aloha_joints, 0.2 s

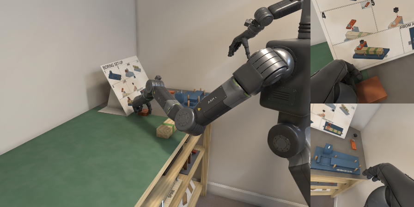R joints -12 145 32 127 101 -47 71, 397 -180 310, 0 0 -100, 100 0 0, 96, tips 15 -12 123, 21 106 124, 4 106 125, -13 107 122, -28 104 102. L joints 39 24 -19 76 20 -64 54, 650 277 22, 23 -36 -91, -84 -55 0, 41, tips 15 -8 125, 15 -86 125, 6 -44 75, -10 -40 66, -21 -39 60. Torso joints 319. Base. Camera -404 987 498, 76 -57 -32, -60 -80 0
[0.688, 0.410, -0.327, 1.319, 0.346, -1.125, 0.939, 0.43, 0.015, -0.008, 0.125, 0.015, -0.086, 0.125, 0.006, -0.044, 0.075, -0.010, -0.040, 0.066, -0.021, -0.039, 0.060, -0.209, 2.536, 0.563, 2.216, 1.769, -0.821, 1.240, 1.00, 0.015, -0.012, 0.123, 0.021, 0.106, 0.124, 0.004, 0.106, 0.125, -0.013, 0.107, 0.122, -0.028, 0.104, 0.102, 0.319, 0.000, 0.000, 0.000]

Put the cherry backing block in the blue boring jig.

[0.685, 0.408, -0.327, 1.315, 0.343, -1.118, 0.940, 0.43, 0.015, -0.009, 0.125, 0.015, -0.086, 0.125, 0.007, -0.044, 0.074, -0.010, -0.040, 0.067, -0.020, -0.039, 0.060, -0.210, 2.535, 0.563, 2.216, 1.769, -0.821, 1.239, 1.00, 0.015, -0.012, 0.123, 0.021, 0.106, 0.124, 0.004, 0.106, 0.125, -0.013, 0.107, 0.122, -0.028, 0.104, 0.102, 0.319, 0.000, 0.000, 0.000]
